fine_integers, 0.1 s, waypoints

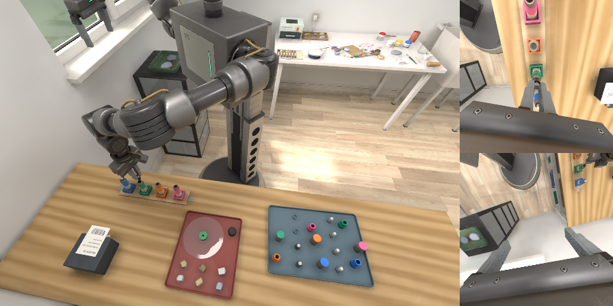R 390 -230 1351, 1 -9 -100, 79 61 -5, 110. L 538 77 950, -1 0 -100, 91 41 0, 11. Base. Camera 522 675 1646, -39 -50 -78, -78 63 -2
39015,-22981,135094,13700,27753,-1187,11000,53804,7665,94954,-17011,-26334,5,1085,0,0,0

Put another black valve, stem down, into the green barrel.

39053,-22895,135159,13693,27747,-1215,11000,54299,7006,93954,-16946,-26436,-41,744,135,1,-2
